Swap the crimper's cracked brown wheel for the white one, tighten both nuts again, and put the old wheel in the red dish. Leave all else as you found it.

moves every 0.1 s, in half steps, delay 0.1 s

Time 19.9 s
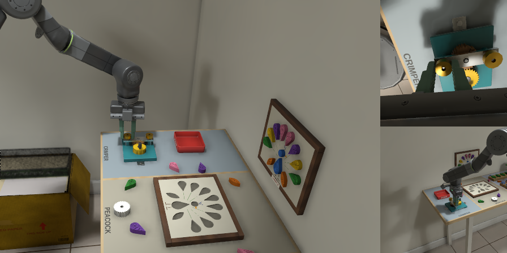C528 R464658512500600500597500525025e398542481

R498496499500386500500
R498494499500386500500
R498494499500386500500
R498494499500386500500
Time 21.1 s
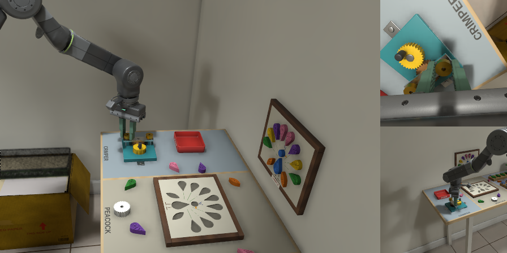C528 R464658512500600500404500527025e398542481

R498492499500386500500
R498490499500388500500
R498490499500388500500
R498490499500386500500
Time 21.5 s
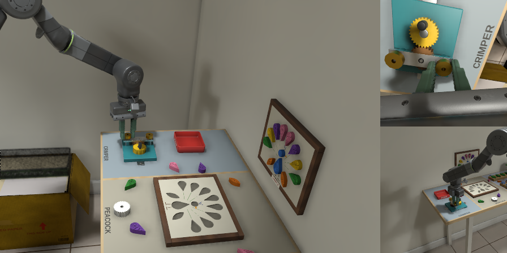C528 R464658512500600500417500444025e398542481

R498490499500386500500
R498490499500386500500
R498490499500412500500
R498490499500458500500
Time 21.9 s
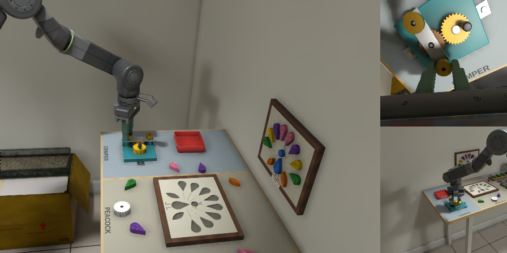C528 R464658512500600500487500401025e398542481

hold
hold
R498490499500502500512
hold
hold
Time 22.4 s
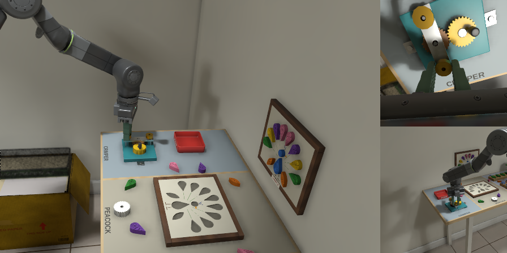C528 R464658512500600500498500400025e398542481

hold
R497500497500508500500
R499502497500548500500
R499500497500592500500
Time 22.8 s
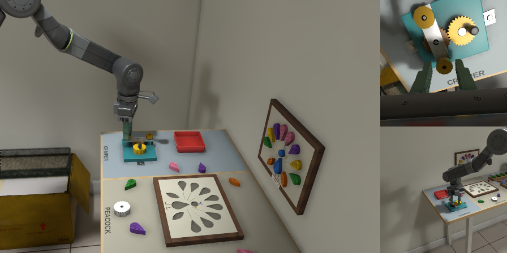C528 R464657513500600500495500400037e397542481

R499500497500610500500
R497498497500614500500
R496498499500614500500
R498500499500614500500
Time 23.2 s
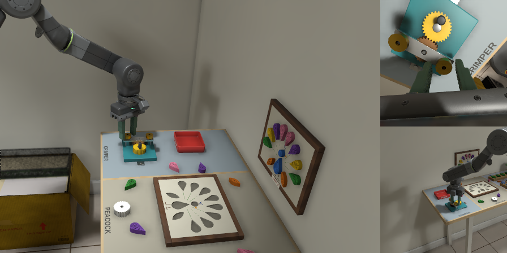C528 R464657512500600500426500432037e398542481

R498500499500612500500
R499498497500612500500
R499498497501614498500
R499498497501614498500
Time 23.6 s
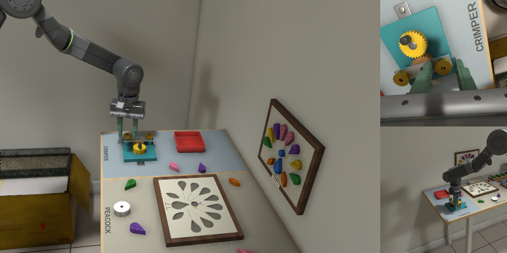C528 R464657512499600500401500512037e398542481

R498498499500614500500
R498498499500614500500
R498500499500612500500
R499500497502612501500
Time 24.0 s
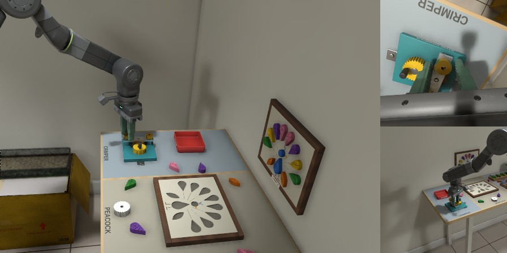C528 R464657512500600500446500584037e398542481

R499498497502614501500
R499498497500614500500
R498498499500614500500
R498500499500614500500
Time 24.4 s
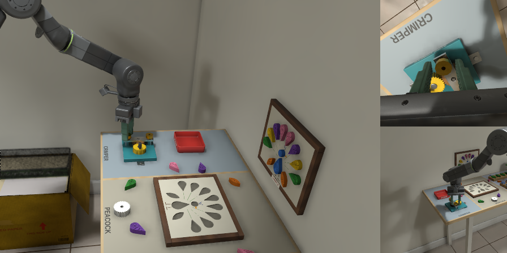C528 R464657512500600500530500596037e398542481

R499498497500612500500
R499498497500612500500
R498498499501614498500
R496500499500614500500
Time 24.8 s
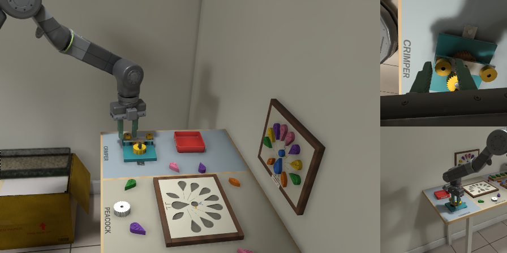C528 R464658512500600500592500539037e398542481

R496498499500614500500
R499498497500606500476
R499498497500564500500
R499498497500522500500
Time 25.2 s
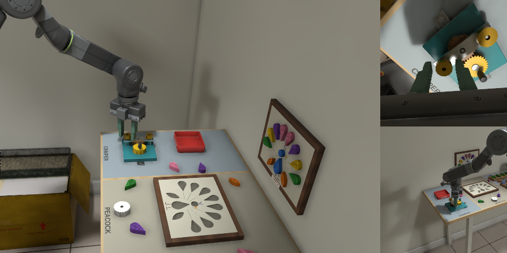C528 R464658512500600500590500456037e398542481

hold
R498498499
hold
R498498499500492500500
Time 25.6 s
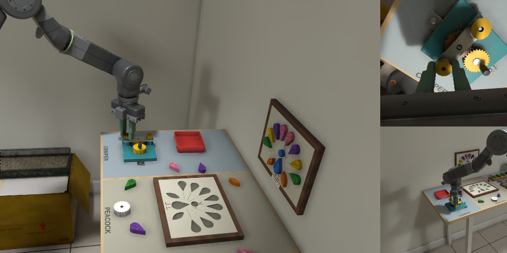C528 R464658512500600500585500448025e398542481

R498498499500450500500
R498498499501408498500
R498498499501390498500
R498496499500386500500
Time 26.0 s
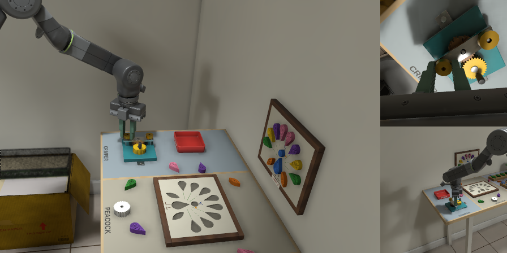C528 R464658512500600500598500482025e398542481

R498496499500386500500
R498496499500388500500
R498496499500388500500
R498496499500386500500
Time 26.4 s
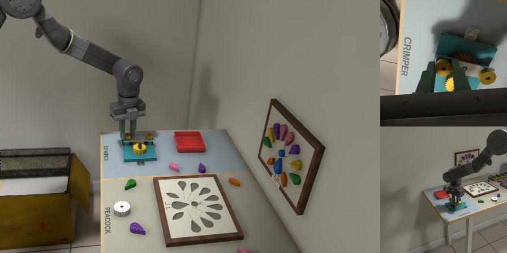C528 R464658512500600500577500563025e398542481

R498496499500386500500
R498494499500386500500
R498494499500386500500
R498494499500386500500
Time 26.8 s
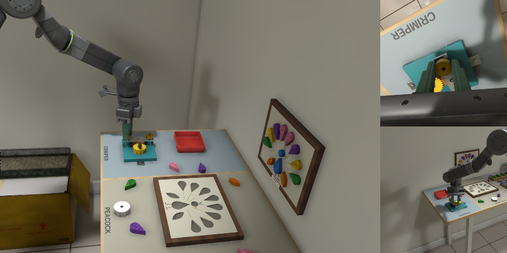C528 R464658512500600500501500600025e398542481

R498494499500386500500
R498494499500388500500
R498494499500388500500
R498492499500386500500
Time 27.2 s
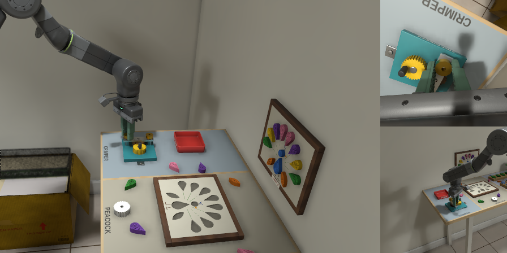C528 R464658512500600500424500565025e398542481

R498492499500386500500
R498492499500386500500
R498492499500386500500
R498492499500386500500
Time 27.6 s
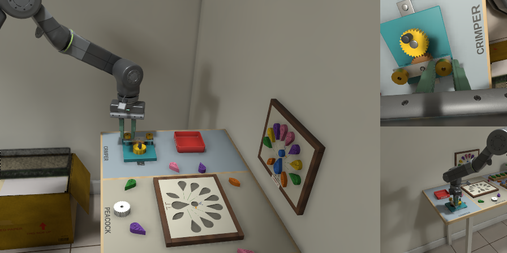C528 R464658512500600500401500484025e398542481

R498492499500386500500
R498490499500386500500
R498490499500388500500
R498490499500396500500
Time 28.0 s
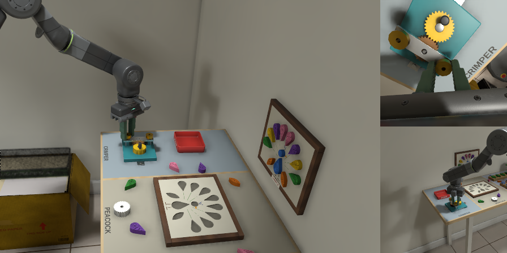C528 R464658512500600500449500414025e398542481

R498490499500434500500
hold
hold
R498490499500500500500
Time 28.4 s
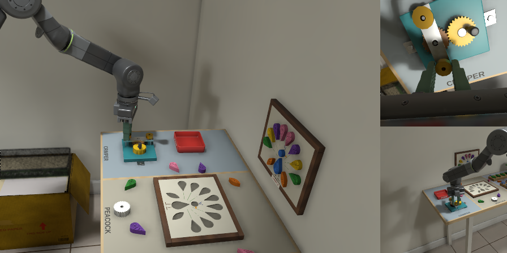C528 R464658512500600500497500400025e398542481

hold
R498490499500500500512
hold
hold
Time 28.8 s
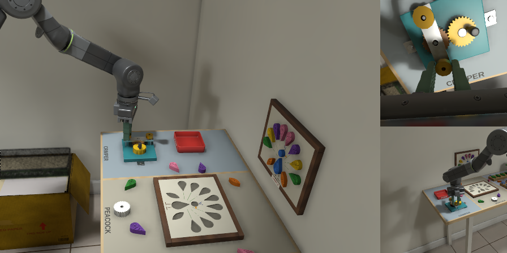C528 R464657512500600500498500400027e398542481

hold
R499502497500510500500
R499502497500550500500
R497500497500592500500
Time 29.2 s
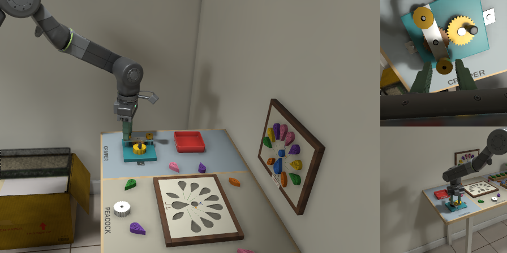C528 R464657513500600500490500401037e397542481

R499498497500610500500
R499498497500612500500
R498500499500614500500
R498500499500614500500
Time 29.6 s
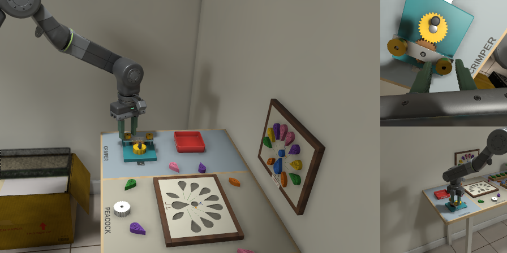C528 R464657512500600500420500440037e397542481

R498498499500612500500
R499498497500614500500
R499498497500614500500
R499500497500614500500
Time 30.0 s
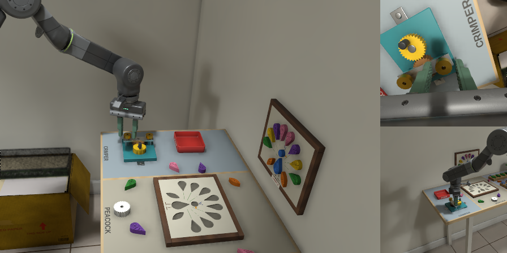C528 R464657512500600500403500524037e398542481

R498500499500614500500
R496498499500612500500
R496498499501612498500
R499498497501614498500
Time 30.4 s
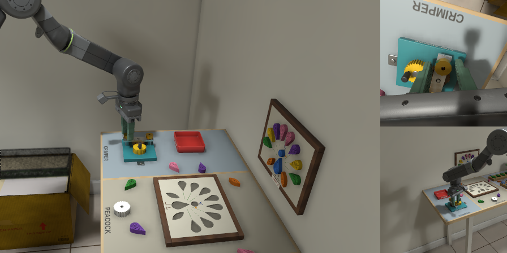C528 R464657512500600500455500589037e398542481

R499498497500614500500
R499498497500614500500
R498498499500614500500
R498498499500612500500
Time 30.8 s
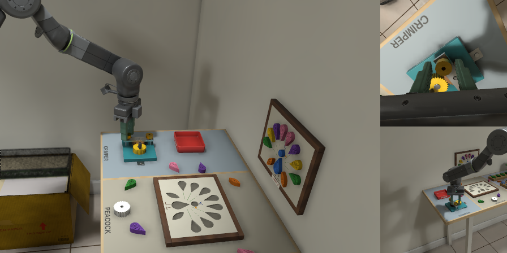C528 R464657512500600500540500592037e397542481

R498500499500612500500
R499500497501614498500
R499498497501614498500
R498498499500612500500
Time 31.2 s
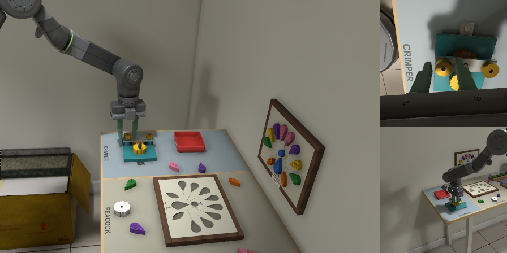C528 R464657512500600499596500528037e398542481

R498498499500612500500
R499500497501606498476
R499498497501566498500
R498498499500522500500
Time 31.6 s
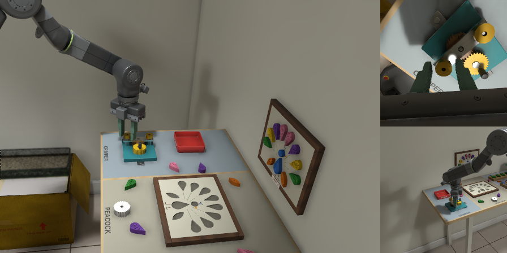C528 R464658512500600499587500451037e398542481

R498498499
hold
hold
R498498499500492500500
R498498499500452500500
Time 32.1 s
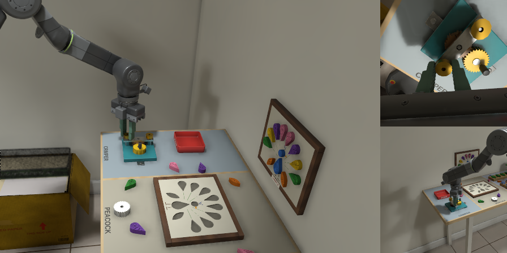C528 R464658512500600499585500448025e398542481

R498498499502408501500
R498496499502390501500
R498496499500388500500
R498496499500386500500
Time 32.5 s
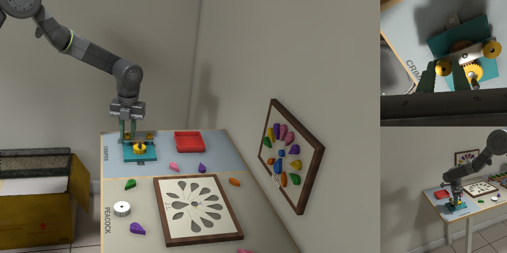C528 R464658512500600500600500503025e398542481

R498496499500386500500
R498496499500386500500
R498496499500386500500
R498494499500388500500
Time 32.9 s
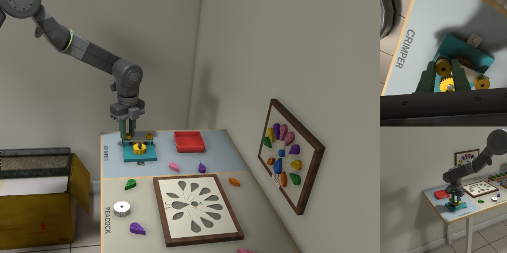C528 R464657512500600500562500579025e397542481

R498494499500388500500
R498494499500386500500
R498494499500386500500
R498494499500386500500
